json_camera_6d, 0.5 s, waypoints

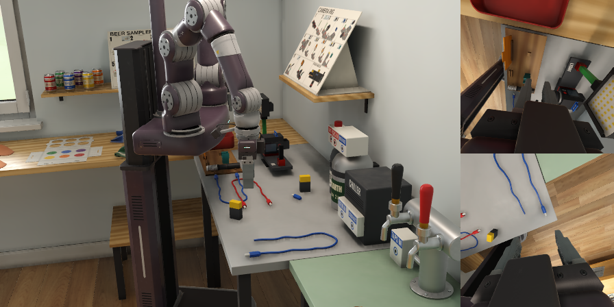R 52 71 1497, 4 95 32, -7 32 -94, 71. L -16 -197 2348, 7 98 20, 98 -10 14, 25. Base. Camera 766, -4 -95 -31
{"right": {"position": [0.052, 0.071, 1.497], "rotation": [0.997, -0.015, -0.077, -0.068, 0.321, -0.945], "gripper": 0.071}, "left": {"position": [-0.016, -0.197, 2.348], "rotation": [-0.158, -0.182, 0.970, 0.985, -0.102, 0.141], "gripper": 0.025}, "base": [0.000, 0.000, 0.000]}

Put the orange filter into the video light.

{"right": {"position": [0.051, 0.071, 1.497], "rotation": [0.997, -0.016, -0.077, -0.068, 0.321, -0.945], "gripper": 0.071}, "left": {"position": [-0.124, -0.121, 2.354], "rotation": [-0.155, -0.104, 0.982, 0.985, -0.090, 0.146], "gripper": 0.025}, "base": [0.000, 0.000, -0.001]}
